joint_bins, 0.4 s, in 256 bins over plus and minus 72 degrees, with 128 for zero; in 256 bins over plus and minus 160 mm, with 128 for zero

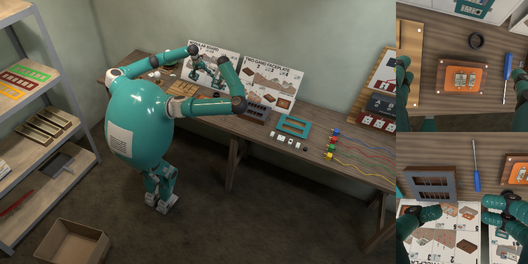R joints 90 106 -49 126 100 -90 -47, 407 -360 1083, 29 -9 -95, -5 99 -11, 45, tips 0 -32 130, 12 31 130, -12 30 131. L joints 97 17 -45 80 61 -101 172, 530 -105 1007, 26 -19 -95, 14 -96 23, 126, tips 0 75 145, 12 -74 147, -12 -74 147. Torso joints 446. Base. Camera -864 -901 2171, 58 35 -73, 51 -86 0

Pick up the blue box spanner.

128 128 128 128 128 128 128 91 128 128 128 128 128 128 128 128 128 128 128 128 128 128 128 128 255 128 128 128 128 128 128 128 128 128 128 130 75 128
